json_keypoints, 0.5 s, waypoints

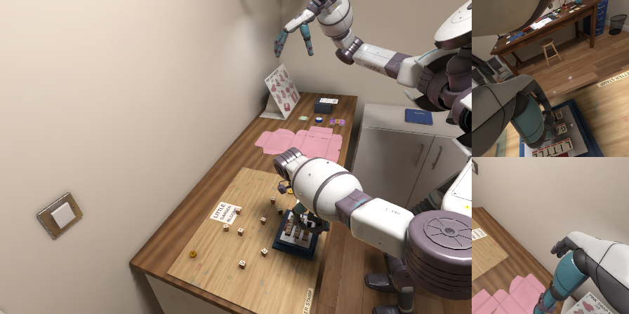R 620 -311 1375, 0 0 -100, 100 0 0, 119, tips 21 -14 152, 30 130 154, 6 130 155. L 559 304 927, 18 11 -98, 97 -17 16, 3, tips 24 -41 134, 27 -73 136, 9 -55 79. Base. Camera 642 915 1644, 19 -81 -56, -98 -18 -8
{"right": {"points": [619.4, -311.0, 1495.1, 550.2, -311.0, 1374.9, 689.2, -311.0, 1375.3], "thumb": [21.3, -13.6, 151.9], "index": [30.0, 129.6, 153.6], "middle": [5.7, 130.2, 154.5]}, "left": {"points": [537.6, 290.6, 1044.2, 570.2, 302.2, 928.8, 547.9, 306.2, 925.2], "thumb": [24.0, -40.8, 133.6], "index": [26.7, -73.2, 135.9], "middle": [9.0, -55.1, 78.7]}, "base": [0.0, 0.0, 0.000]}

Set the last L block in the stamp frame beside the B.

{"right": {"points": [619.3, -310.9, 1495.2, 550.2, -310.9, 1375.0, 689.2, -310.8, 1375.4]}, "left": {"points": [537.8, 290.8, 1030.5, 569.0, 302.8, 914.8, 549.6, 306.2, 911.6], "thumb": [25.1, -48.7, 130.3], "index": [28.0, -65.3, 132.0], "middle": [9.0, -55.2, 78.6]}}
